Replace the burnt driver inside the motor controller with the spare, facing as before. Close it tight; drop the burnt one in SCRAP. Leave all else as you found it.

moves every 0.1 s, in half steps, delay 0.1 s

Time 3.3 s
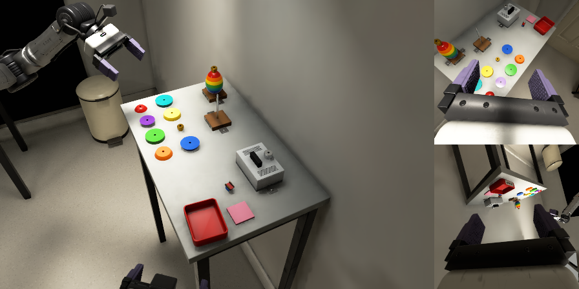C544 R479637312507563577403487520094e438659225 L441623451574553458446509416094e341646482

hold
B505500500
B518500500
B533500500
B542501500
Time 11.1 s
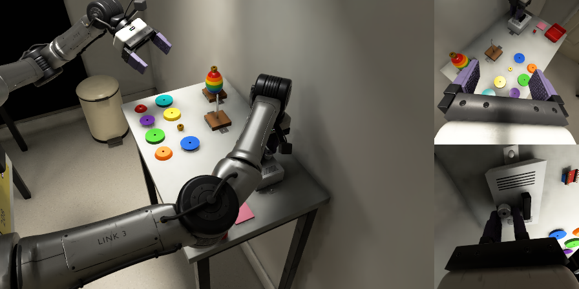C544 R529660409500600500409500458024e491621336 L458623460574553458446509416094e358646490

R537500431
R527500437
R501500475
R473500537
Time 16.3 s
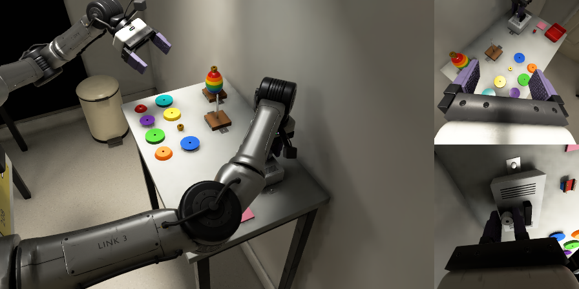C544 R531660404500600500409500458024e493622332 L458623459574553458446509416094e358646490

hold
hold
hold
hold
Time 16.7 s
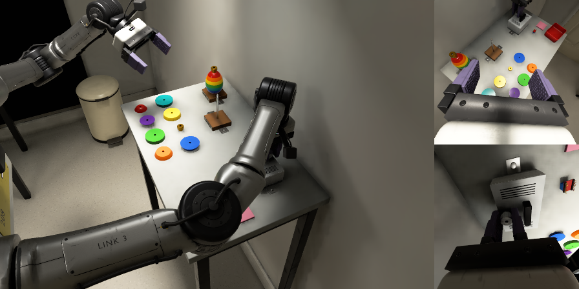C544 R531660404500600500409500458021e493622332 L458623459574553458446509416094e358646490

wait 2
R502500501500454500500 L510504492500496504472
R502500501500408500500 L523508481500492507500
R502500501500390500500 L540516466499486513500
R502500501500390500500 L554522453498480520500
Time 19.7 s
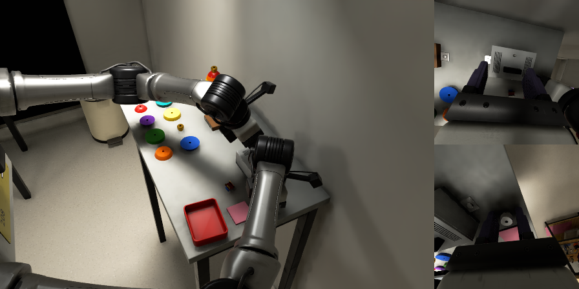C544 R526672371500600500517500401034e499631294 L521649405543588520542500409066e440632444

hold
R500492500 L503508495499500502488
R500484500 L509516489
R501478498505498496500 L512524484
R500476496510494492500 L513532482
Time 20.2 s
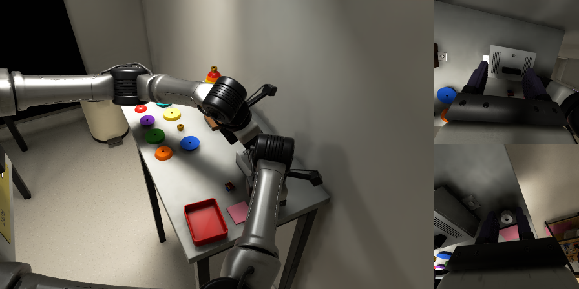C544 R526670371500600501517501402034e499629294 L523651403542588520542500409066e441633442

R499480495516490486500 L510536487
R499486495520488482500 L506534494
R499492495523488481500 L502524497
R500492493526488481500 L499516497
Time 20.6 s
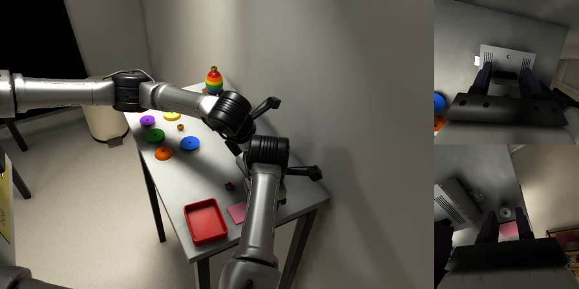C544 R526666370511598514525511404034e498630285 L524658401542588520542500409054e441636440

R500492493523488481500 L500506500
R497492493520490482500
R498494496516492486500
R499496497511494493500
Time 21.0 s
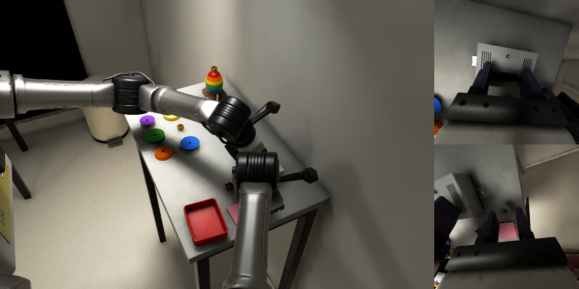C544 R526664369523592532536523410034e496632275 L524660401542588520542500409054e441637440

L500500500
hold
hold
L500500500502500501460
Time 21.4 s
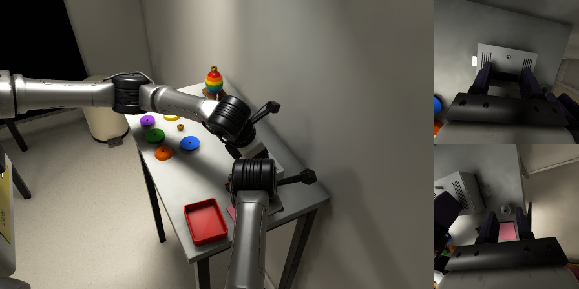C544 R526663369524591535538525411034e495632274 L524660401542588520542500409054e441637440

L500500500502500501460
L500500500500500500460
hold
hold
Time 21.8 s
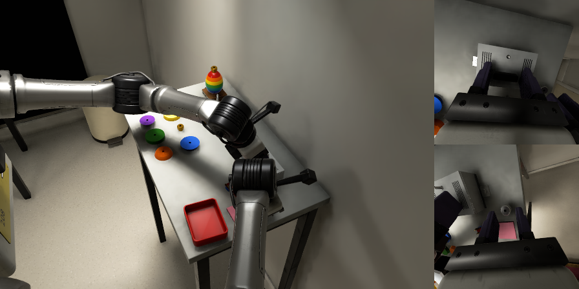C544 R526663369524591535537525411034e496632274 L524660401542588520542500409046e441637440

L500500500500500500460
L500500500500500500490
L500500500500500500490
L500500500500500500490
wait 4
L500494500
L500486500
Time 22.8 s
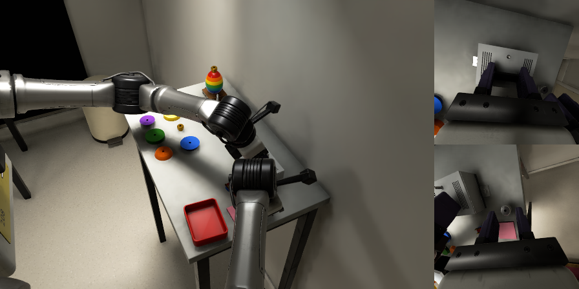C544 R526663369524591535537525411034e496632274 L524659401542589520542500409043e441637440

L500470500
L498456499
L496440500
L490432501
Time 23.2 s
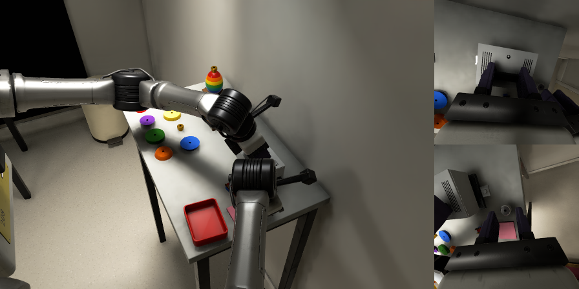C544 R526663369524591535537525411034e496632274 L524652401542588520542500409043e442632440

L467446504e495466527
L442466507e483474548
L418486511e469480566
L404500512e464476572
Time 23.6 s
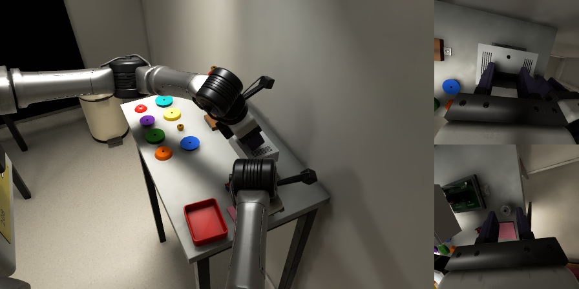C544 R526663369524591535537525411034e495632274 L515642402543588520542500409043e439626449

L399504512e461462572
L402508511e458470566
L419524510e465496546
L440542506
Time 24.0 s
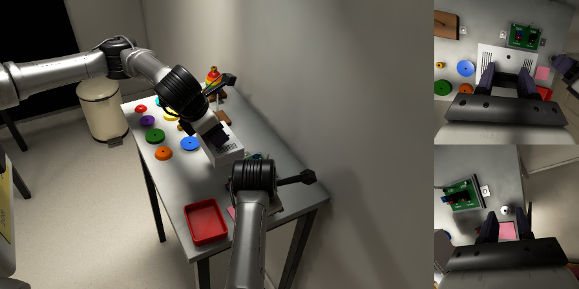C544 R526663369524591535538525411034e495632274 L492644404543588520542500409043e431621463

L467562504
L487568502
L497564501
L500548500
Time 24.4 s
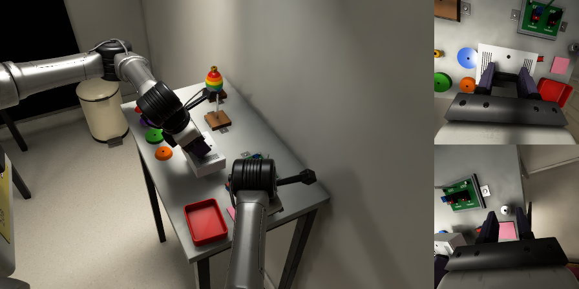C544 R526663369524591535537525411034e495632274 L488657405542588520542500409043e427629465

L500530500
L500514500500500500517
hold
hold
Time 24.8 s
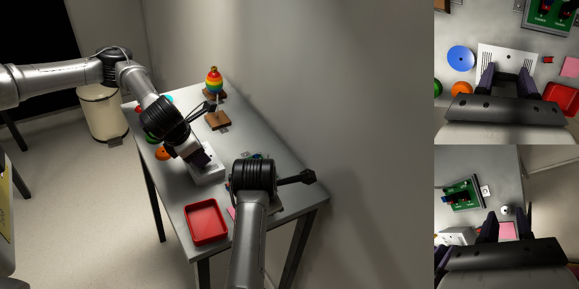C544 R526663369524591535537525411034e495632274 L488662405542589520542500409043e426631465

L500500500
hold
hold
hold
hold
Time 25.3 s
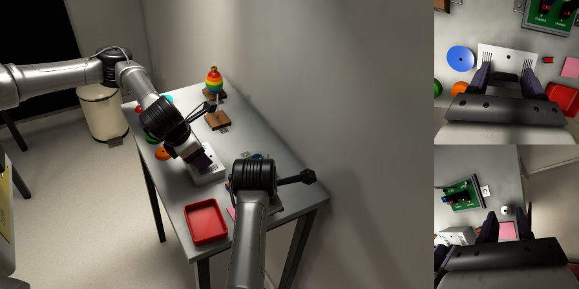C544 R526663369524591535537525411034e495632274 L488662405542588520542500409060e426631465

R500498512496500502516 L500490500
R499494525491498504500 L500476500
R498488550485496510500 L495462504499496502500
R497482571477496514500 L484458507498492503500
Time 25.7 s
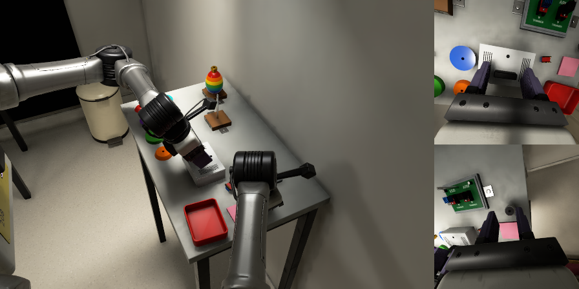C544 R526662374520594529538520410035e498630282 L487657405541589520543500410060e427629465

R494478583474494517500 L467470515496484507500e494472513
R493478585472492518500 L454488521495478509500e487466522
R492478582474494517500 L460498520496480507500e485474521
R495480574476496513500 L472502511497486505500e490484513
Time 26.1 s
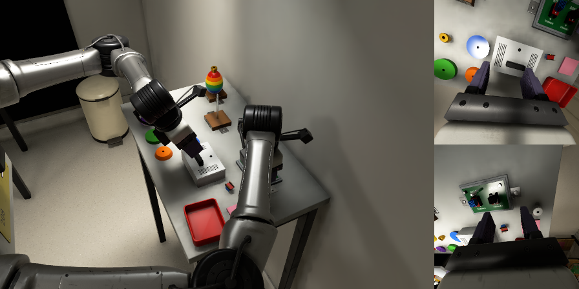C544 R524657394505600508541505409050e499623310 L478653409533591523556500417060e425623469

R497484555482496510500 L486502503498492503500e496490507
R496490533489496507500
R499496513
hold
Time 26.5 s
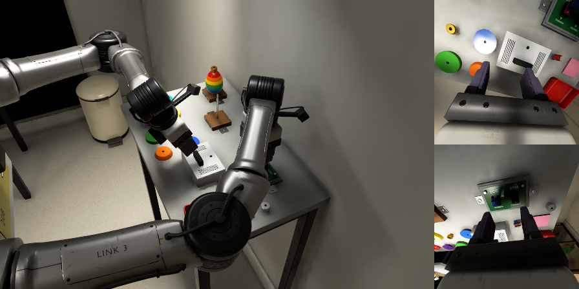C544 R524655401500600500543500410050e496619324 L477653409532592523558500418060e424622470

R500500500 L500500500
hold
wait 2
R503504495500500500472
R507510492
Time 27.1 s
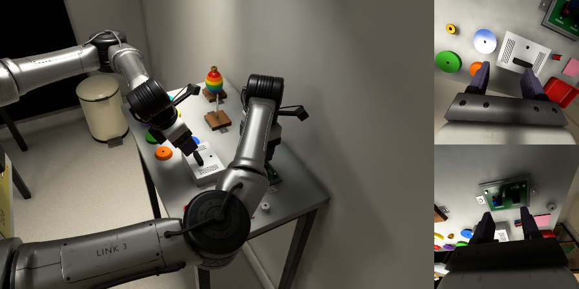C544 R524655401500600500543500409050e497619324 L477653409532592523558500418060e424622470

R511518486
R515524483
R514528485497502501500
R510528487
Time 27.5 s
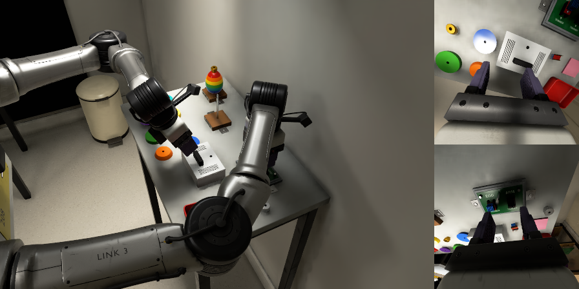C544 R526659398500600500542500409040e497621322 L477653409532592523558500418060e424622470

R506526494500500500500
R502524497
R501518498
R500510500
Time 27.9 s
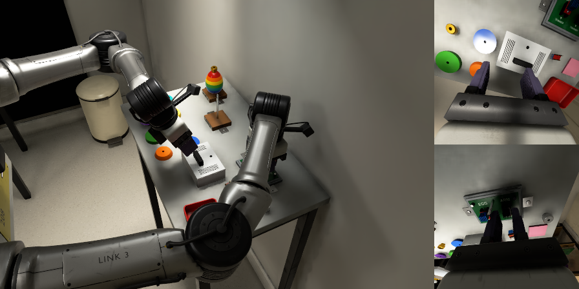C544 R527665396500600499542500409022e497624321 L477653409532592523558500418060e424622470

R500504500
hold
hold
R500500500500500500478
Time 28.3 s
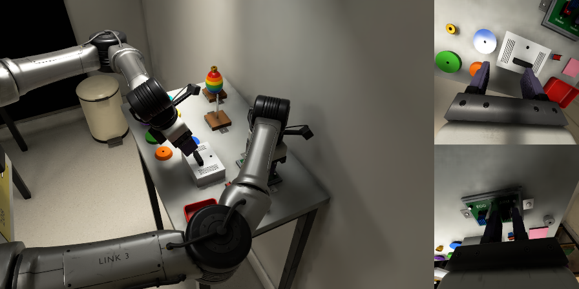C544 R527666396500600499542500409022e497624321 L477653409532592523558500418060e424622470

hold
hold
hold
hold
hold
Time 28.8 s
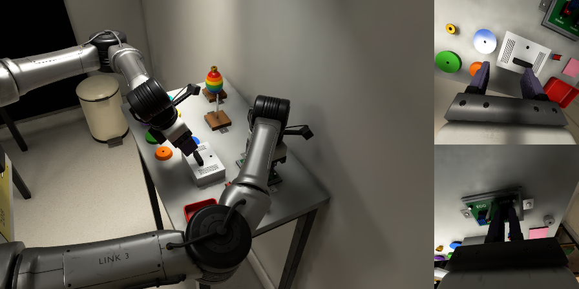C544 R527666396500600499542500409012e497624321 L477653409532592523558500418060e424622470

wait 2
R500496500
R500490500
R498472499
R494460494501500498500
R477462479505500496500
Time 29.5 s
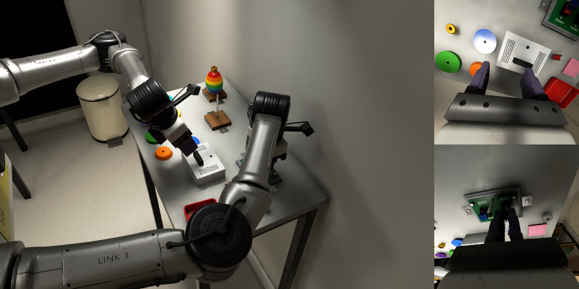C544 R527661396501600500542500409012e497622320 L477653409532592523558500418060e424622470

R460468462509500494500
R444482442512500491500
R431494432516500489500e506528394 L501500498500500500474
R424500428519500488500 L510500492e509486494
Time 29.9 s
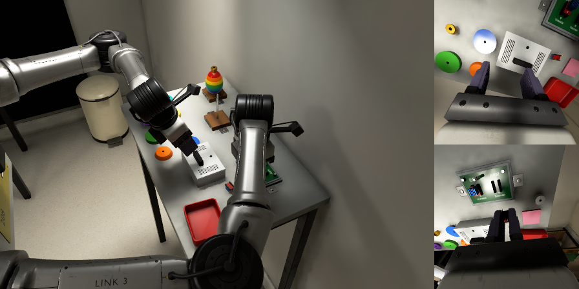C544 R513656383510599511542506410012e500624301 L478653409532592523558500418060e424622470

R422502427519500488500 L524500484e518472485
R424502428516500489500 L545500471e533472469
R426502429516500489500 L564500460
R433506436516500489500 L577498451
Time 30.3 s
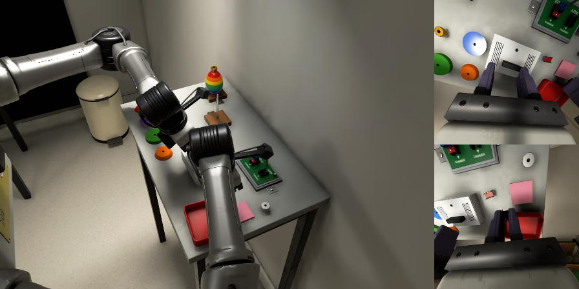C544 R499656369518596523543513411012e498628279 L487654403532592523558500419034e431617463

R444512445512500491500 L582498447
R464518467508498495500 L579502450500500500500
R482518484504498498500 L572508455
L556518466
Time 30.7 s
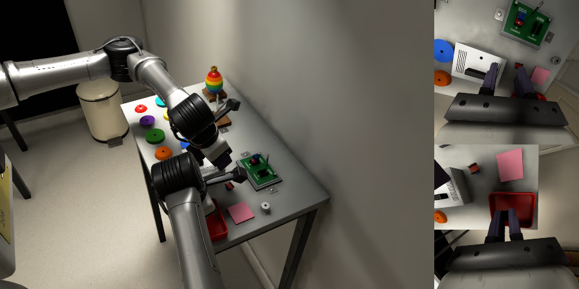C544 R490659361522593529545517412012e494631268 L504654392531592523558501419034e441617448

L535528477
R500500500 L516530489
L505524496
L500512500
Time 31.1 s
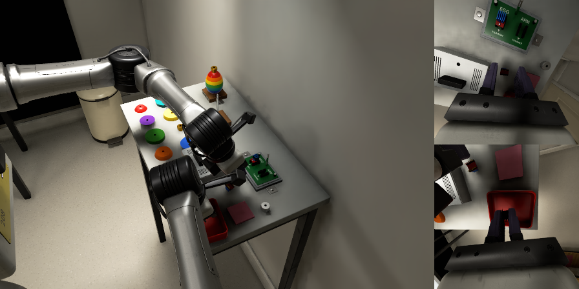C544 R490660361522593529544517412012e494631268 L509660389531592523558501419034e444620443

hold
hold
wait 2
R500508500 L500506500500500500495
R500516500 L500514500
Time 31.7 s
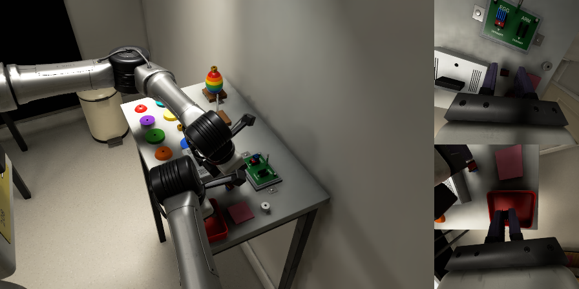C544 R490660361522593529545517412012e494632268 L509661389532592523558500419034e443620443

R499528497 L500524500
R499534497500502500500 L500530500
R500528500 L500528500
R500518500 L500522500
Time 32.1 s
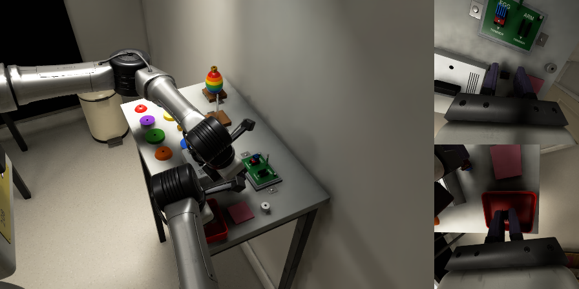C544 R490666361522593529544517412012e493635267 L509666389531592523558500419029e443623442

R502510501 L500516500
L500510500
R500500500 L500504500498500499500
hold
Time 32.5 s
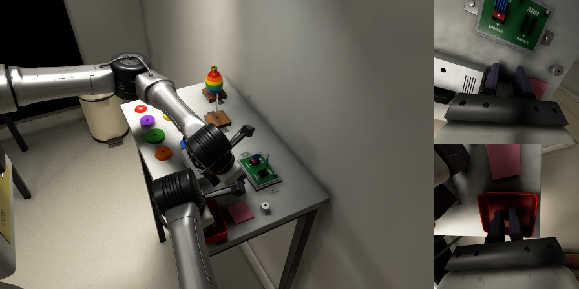C544 R491668361522593529544517412012e493635267 L509669389532592523558500419029e443625442

hold
R500500500500500500514 L500500500500500500471
hold
hold
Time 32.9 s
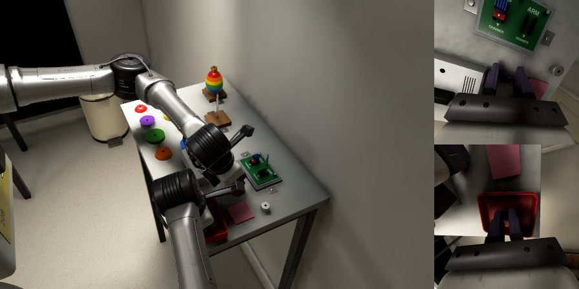C544 R490668361522593529544517412012e493635267 L509669389532592522558500419027e443625443

hold
hold
hold
hold
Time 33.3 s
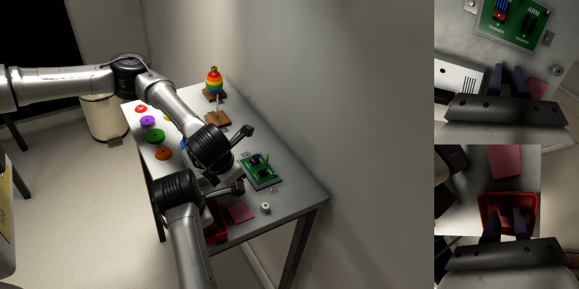C544 R490668361522593529544517412026e493635267 L509669389532592522558500419019e443625443

hold
R500486500 L500488500
R500468500 L500476500
R501450503502502504500 L501462503497504498500
R499442509506504509500 L500454504494506494500
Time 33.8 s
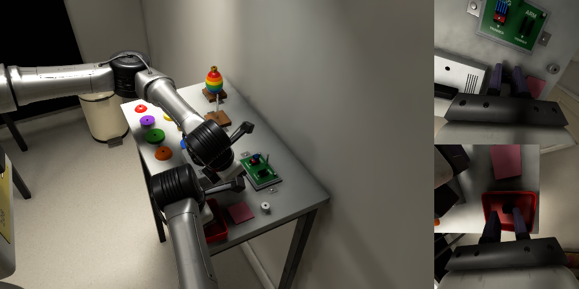C544 R490660361521593530542519411026e494632268 L509663389534592520556498417019e443623444

R499450518514506516500 L497458510487510487500
R497466524520508521500 L493468512480514483500
R495476527525510524500 L491474515479518480500
R495478527526512527500 L491476515479520478500
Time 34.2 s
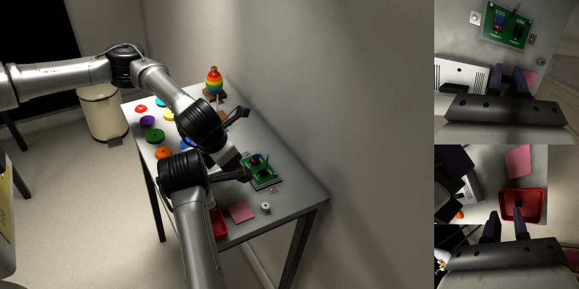C544 R490652366508590543532539413026e494632268 L507655392547588503545479413019e437622454

R498478527526512527500 L491476515476520478500
R497476528524512526500 L491476515476520478500
R497478528524512526500 L491476515476520478500
R498476529526512527500 L491476515476520478500
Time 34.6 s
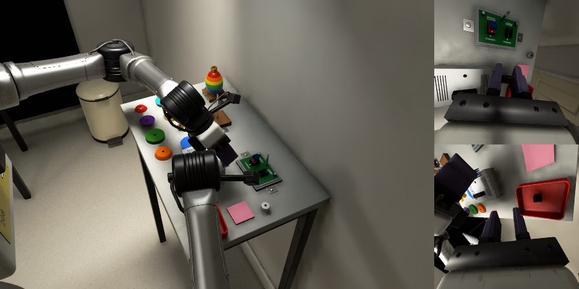C544 R489648372497582557516557419026e493635268 L505651395558579483529460413019e427627466

R498476527526512527500 L489476514476518478500
R498476527526510527500 L489474514476518478500e448522543
R497476528526510527500 L489474514476520478500e451518538
R498476529526512527500 L490474517477520477500e451518534
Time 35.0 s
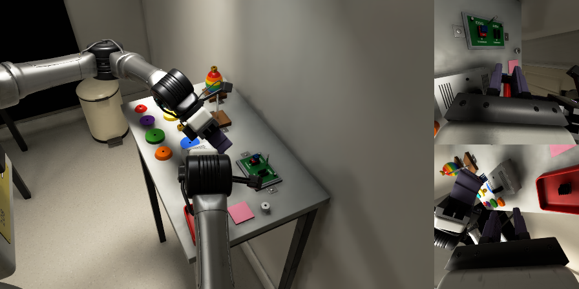C544 R489642378486568572496572431026e492639268 L503645398566564461508441420019e417631474

R500476528524512526500 L490474517476520478500
R501474526525512524500 L488472516476520478500
R501474526527512526500 L486474515476520478500
R498476527526512527500 L486474515476520478500
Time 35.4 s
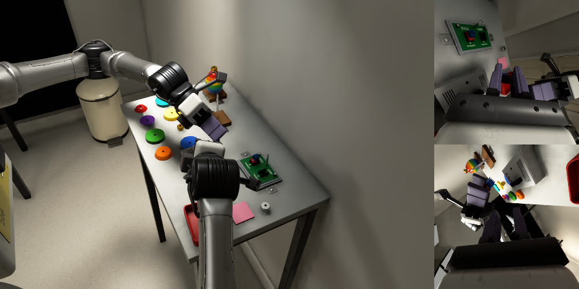C544 R488637384481550585475581447026e490645269 L500639402568543441486428432019e407635480

R500476528524512526500 L486474515476520478500
R501474526524512526500e494522510 L487472518474520477500
R501472526526512527500 L487472518477518477500
R502474524526512527500 L485472517477518477500
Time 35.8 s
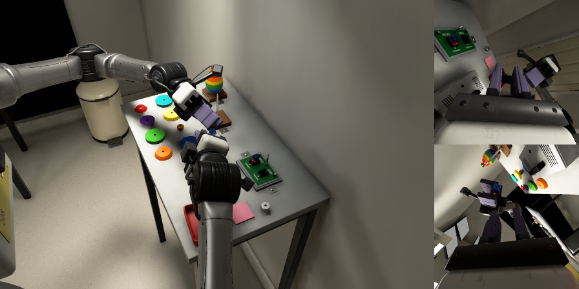C544 R488630390482526595451581468026e488651272 L496632406563517424462421451019e400642482

R502476524526512527500 L485472517476520478500
R501474526525512524500 L485474517476520478500
R502476527523510523500 L485472517477520477500
R500478531521508522500 L484472518477520477500
